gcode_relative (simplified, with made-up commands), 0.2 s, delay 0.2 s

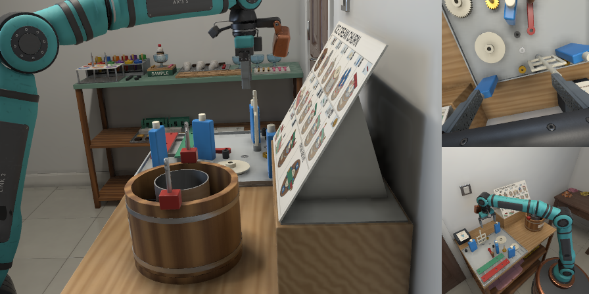R 508 590 1037, 0 -1 -100, -28 96 -1, 110. Camera 930 -628 1284, -37 87 -32, 93 37 -7

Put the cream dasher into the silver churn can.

G91 G1 X-0.3 Y14.4 Z-2.1
